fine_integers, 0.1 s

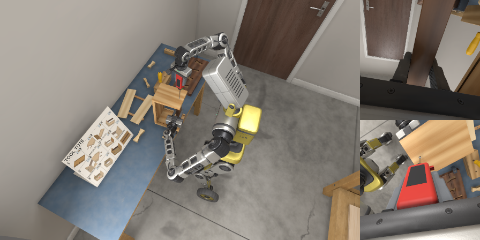R 370 -61 461, 1 0 -100, 95 -32 1, 42. L 371 -70 149, 0 -100 0, 100 0 0, 32. Base. Camera 97 781 1473, 16 -50 -85, -94 -34 3
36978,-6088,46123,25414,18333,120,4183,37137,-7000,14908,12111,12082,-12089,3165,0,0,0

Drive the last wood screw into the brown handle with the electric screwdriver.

37138,-6062,44794,25544,18251,-32,3162,37010,-7010,14908,12114,12078,-12084,2168,-1,-2,-1
